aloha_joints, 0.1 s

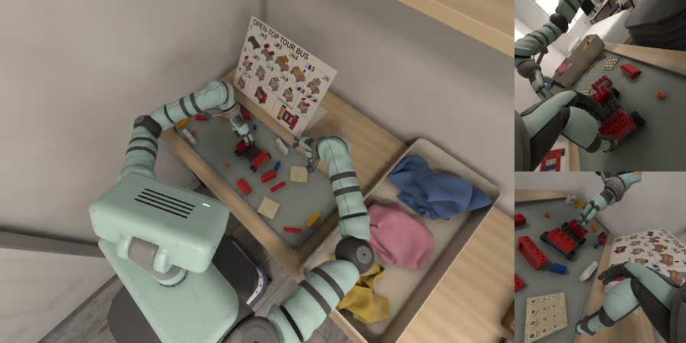R joints 93 29 -62 67 114 -72 -5, 603 53 98, 0 0 -100, 22 98 0, 74, tips 12 -4 104, 20 82 105, 6 82 105. L joints 47 66 -19 100 134 -101 -23, 498 266 80, 0 0 -100, -3 100 0, 38, tips 13 -13 104, 20 -64 105, 5 -65 105. Torso joints 155. Base. Camera 227 -146 897, 24 31 -92, 72 -69 -4
[0.820, 1.144, -0.337, 1.738, 2.347, -1.764, -0.401, 0.48, 0.013, -0.013, 0.104, 0.020, -0.064, 0.105, 0.005, -0.065, 0.105, 1.618, 0.513, -1.081, 1.176, 1.996, -1.260, -0.094, 0.91, 0.012, -0.004, 0.104, 0.020, 0.082, 0.105, 0.006, 0.082, 0.105, 0.155, 0.000, 0.000, 0.000]

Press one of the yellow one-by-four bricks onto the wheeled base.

[0.768, 1.187, -0.292, 1.766, 2.284, -1.674, -0.328, 0.47, 0.013, -0.013, 0.104, 0.020, -0.064, 0.105, 0.005, -0.065, 0.105, 1.617, 0.512, -1.082, 1.175, 1.996, -1.260, -0.095, 0.91, 0.012, -0.004, 0.104, 0.020, 0.082, 0.105, 0.006, 0.082, 0.105, 0.155, 0.000, 0.000, 0.000]
